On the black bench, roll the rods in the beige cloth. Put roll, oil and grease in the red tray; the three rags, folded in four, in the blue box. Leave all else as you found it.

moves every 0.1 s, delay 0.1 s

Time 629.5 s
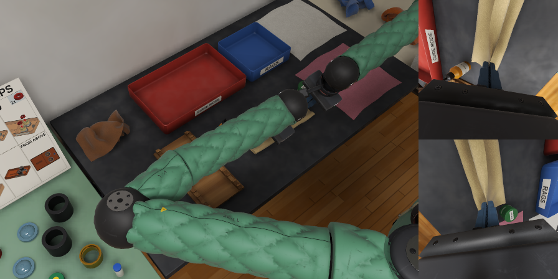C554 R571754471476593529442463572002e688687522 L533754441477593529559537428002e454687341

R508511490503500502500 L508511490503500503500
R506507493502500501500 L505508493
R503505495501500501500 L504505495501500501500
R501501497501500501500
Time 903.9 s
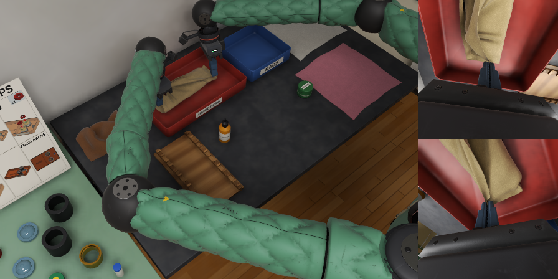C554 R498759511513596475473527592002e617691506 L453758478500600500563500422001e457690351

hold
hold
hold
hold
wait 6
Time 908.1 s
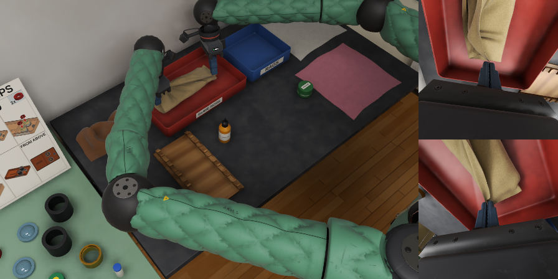C554 R498758512509597476470526592002e619691507 L452757478500600500563500422001e457689351

R501493503500498504500 L498494501
R501493502500498504500 L498494500
R501494502501497504500 L498495500
R501494502501497504500 L498495500
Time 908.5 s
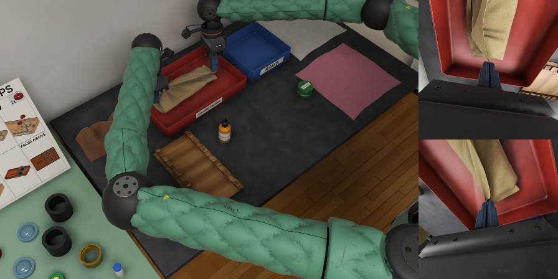C554 R498755513504597477465523591002e622690509 L450755478500600500563500422001e457688351

R502494502500498503500 L498495501
R502496502500499502500
R502497501500499502500 L501497500
hold
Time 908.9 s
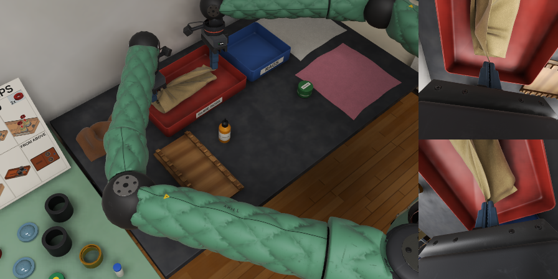C554 R497754514500597478461521590002e624690510 L449754479500600500563500422001e457688352

hold
L501498500
hold
hold
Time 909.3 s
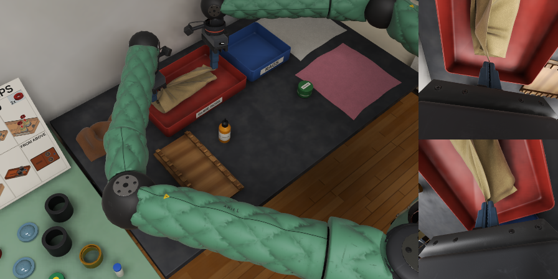C554 R497754514499597477461521590002e624690510 L449754479500600500563500422001e457688352

hold
hold
hold
R502498500500499501500 L501498499
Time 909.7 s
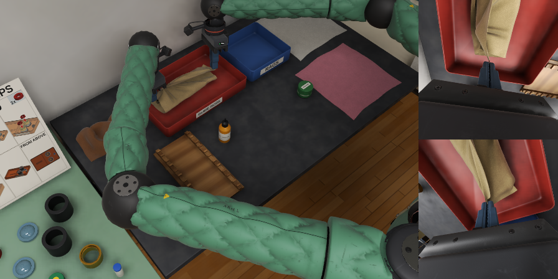C554 R497754514500597477461521590002e624690510 L449754479500600500563500422001e457688352

R503497500499498502500 L500497498
R503496501498497503500e496503497 L500497498
R503496501498496504500e496505497 L500497498
R504496502498496504500e496509497
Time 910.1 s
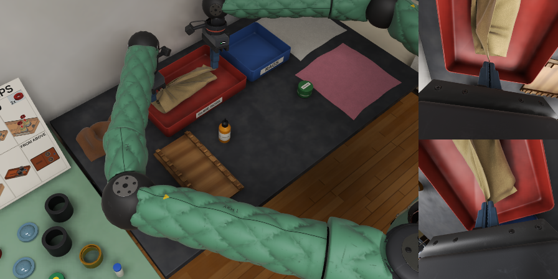C554 R498753514497597476458521588002e626690511 L448754478500600500563500422001e457688351

Re495508496 L500497499
R503499501499499501500
hold
R502498500500499500500 L501498499
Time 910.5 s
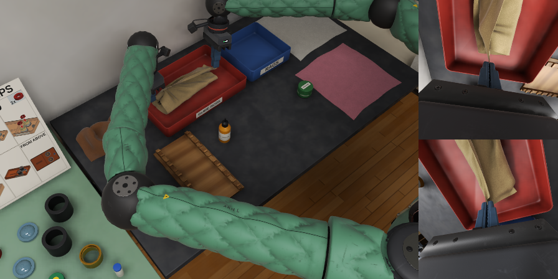C554 R498753515494596473453521586002e628691511 L448754478500600500563500422001e457687351

hold
hold
hold
hold
R502499499 L502499499
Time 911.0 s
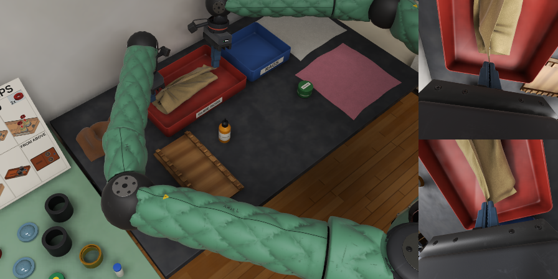C554 R498753515494596473453521586002e628691511 L448754478500600500563500422001e457687351

R503501498499499500500 L503500499
R504502497498499499500 L503501498
R504503496498499498500 L503501498
R504504495498498498500 L503501498
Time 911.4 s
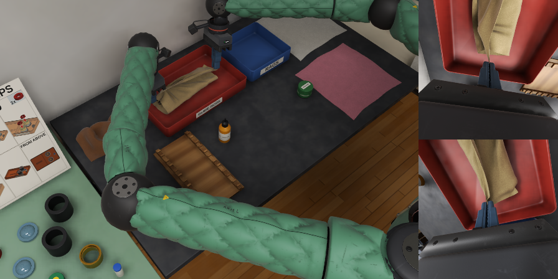C554 R499754514496596471452523585002e628692511 L448755478500600500563500422001e457688350

R504505494497498498500 L503502498
R504504495497499498500 L503502498
R504505496497499498500 L503502499
R504505496497498498500 L503503499
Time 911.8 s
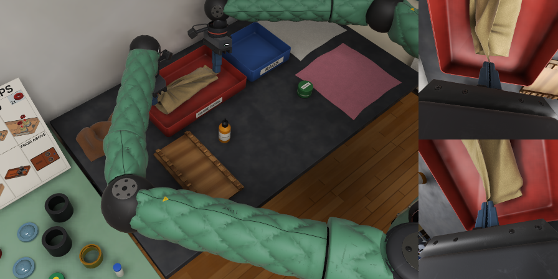C554 R500757512499595468451528583002e627694511 L449756477500600500563500422001e456689350

R503505496497498498500 L504503498
R503504497497498498500 L503503498
R503504497497499498500 L503503498
R503504497497499498500 L503502499
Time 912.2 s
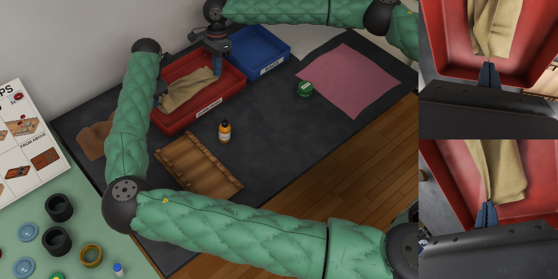C554 R500759511502593463450533580002e625696510 L450759477500600500563500422001e456690350

R502502497 L503500499
R502501498499499499500 L503500499
L502499499
hold
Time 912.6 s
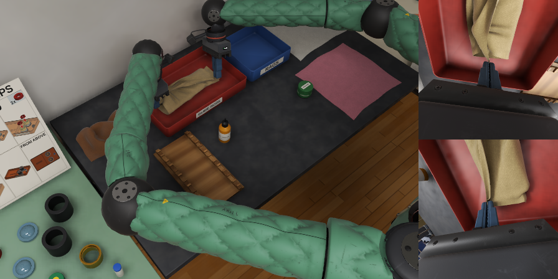C554 R501761510505592461450536579002e624698509 L450760476500600500563500422001e456690349

hold
hold
hold
hold
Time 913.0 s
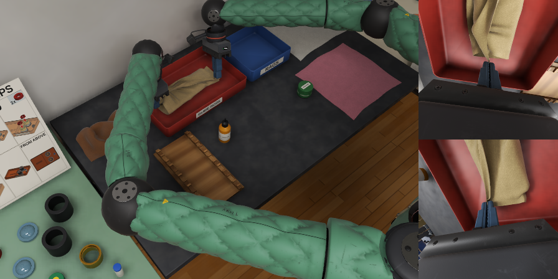C554 R501761510505592461450536579002e624698509 L450760476500600500563500422001e456690349

hold
hold
hold
hold
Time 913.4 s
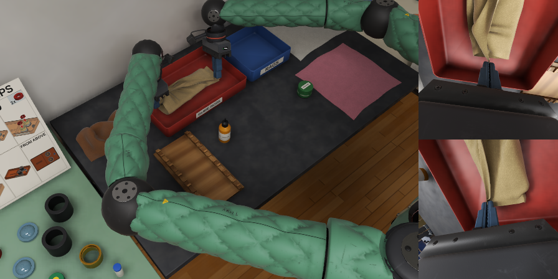C554 R501761510505592461450536579002e624698509 L450760476500600500563500422001e456690349

hold
hold
hold
hold
hold
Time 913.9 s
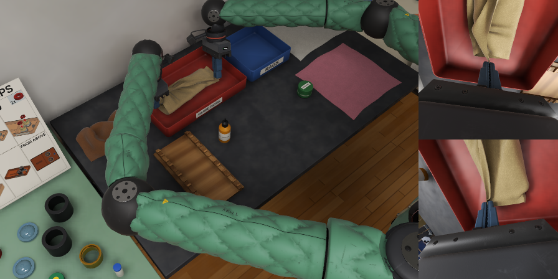C554 R501761510505592461450536579002e624698509 L450760476500600500563500422001e456690349

hold
hold
hold
hold
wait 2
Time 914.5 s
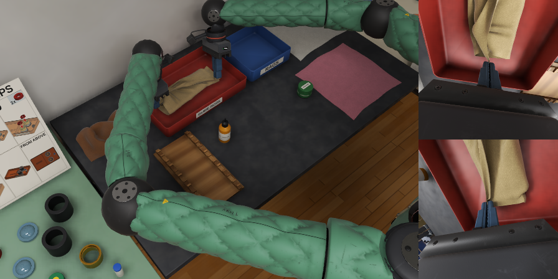C554 R501761510505592461450536579002e624698509 L450760476500600500563500422001e456690349

R502498500500500500514 L501498500500500500515
hold
hold
L502498499
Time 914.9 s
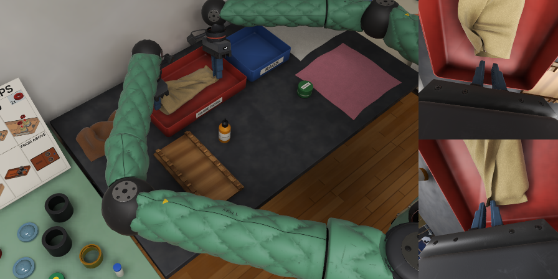C554 R501761510505592461450536579016e624698509 L450760476500600500563500422016e456690349

hold
hold
hold
hold
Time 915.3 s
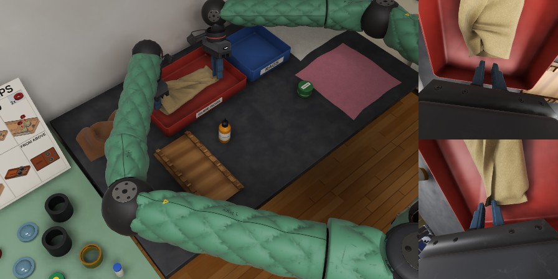C554 R501761510505592461450536579016e624698509 L450760476500600500563500422016e456691349

R501498499
hold
hold
hold
hold
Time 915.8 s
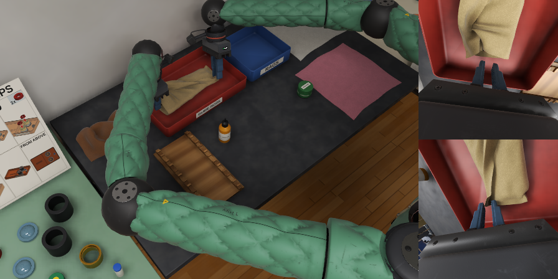C554 R501761510505592461450536579016e623698508 L450760476500600500563500422016e456691349

hold
R502497501500500501500 L501497499
R503495502501500501500 L500495499
R504492504502500502500e496497498 L499491498
R505489506503500502500e497495499 L498487496
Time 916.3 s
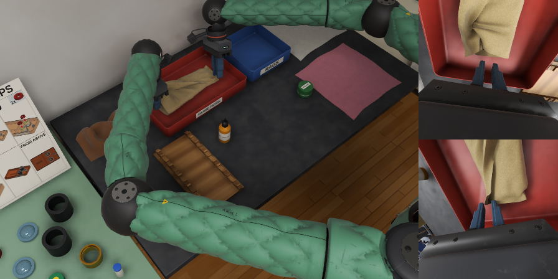C554 R501760511504592462449535579016e624698509 L450759476500600500563500422016e456690349

R506485506507498503500e500492501 L497484495
R506482505510496505500e503489503 L497483496
R506481506511496505500 L498482496
R506482505511496504500 L499482495
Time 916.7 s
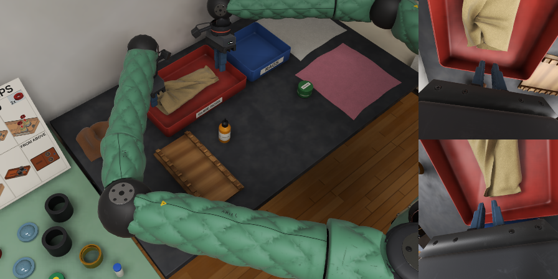C554 R503754513500596473445523580016e629692512 L448753474500600500563500422016e456688347

R506482505511496504500 L498482495
R507483504510496504500 L499483494
R507484503508497503500 L500484494e501496505
R507486502507498503500 L500486495e501494506
